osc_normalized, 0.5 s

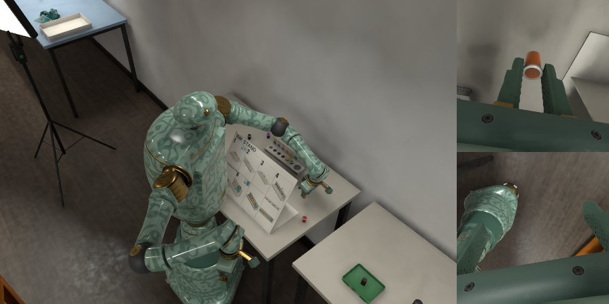R 353 -449 371, 0 0 -100, 0 -100 0, 110. L 488 207 68, -21 13 -97, -53 -85 0, 22. Base. Camera 601 -1051 1541, -27 67 -70, 94 34 -3

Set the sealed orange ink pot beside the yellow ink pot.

[0.000, 0.000, 0.000, 0.000, 0.000, 0.000, -1.00, -0.374, 0.533, 0.103, 0.061, -0.042, 0.008, 0.69, 0.000, 0.000, 0.000]
